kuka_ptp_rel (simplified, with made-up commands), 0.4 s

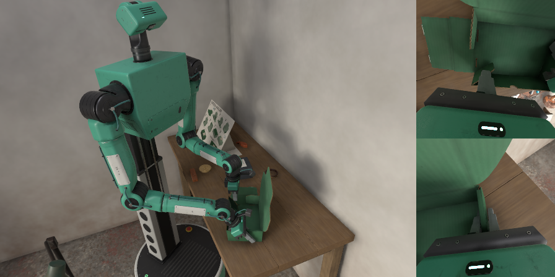R joints 4 1 -32 77 -2 -44 5, 527 -3 20, 52 26 -81, 48 -88 3, 13. L joints -12 -2 -17 105 -6 -92 40, 368 131 80, 4 1 -100, 41 -91 1, 0. Torso joints 875. Base. Camera 910 -731 1016, -54 68 -50, 81 57 -9

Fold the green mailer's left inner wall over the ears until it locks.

R: GRIP(12.0)
L: PTP_REL {A1 -3.13, A2 6.15, A3 8.04, A4 6.30, A5 8.04, A6 -2.41, A7 -3.19}
